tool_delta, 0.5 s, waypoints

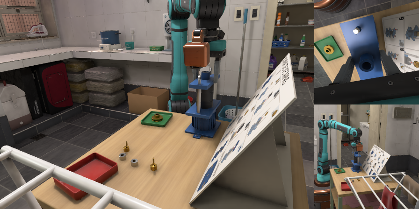R 152 183 692, 0 100 0, 87 0 -48, 58. Camera 1170, -2 36 93, 100 5 0

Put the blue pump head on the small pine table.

R499499449500500500490
